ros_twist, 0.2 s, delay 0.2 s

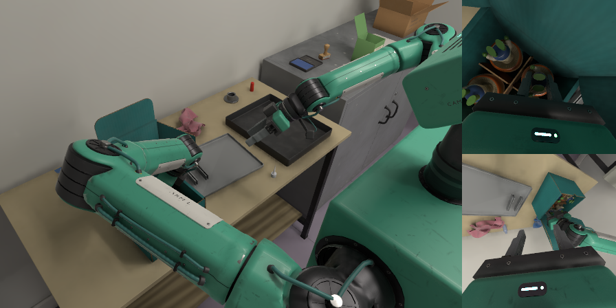R 544 -124 265, 44 59 -67, -62 75 25, 60. L 684 120 101, 41 21 -88, 50 -87 2, 30. Base. Camera 31 467 906, 52 -52 -68, -68 -74 4

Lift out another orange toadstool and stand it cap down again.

right_twist: {linear: {x: 0.000, y: 0.000, z: 0.000}, angular: {x: 0.00, y: 0.00, z: 0.00}}
right_gripper: {position: 0.060}
left_twist: {linear: {x: -0.009, y: 0.006, z: -0.019}, angular: {x: 0.00, y: 0.00, z: 0.00}}
left_gripper: {position: 0.023}
cmd_vel: {linear: {x: 0.000, y: 0.000}, angular: {z: 0.00}}
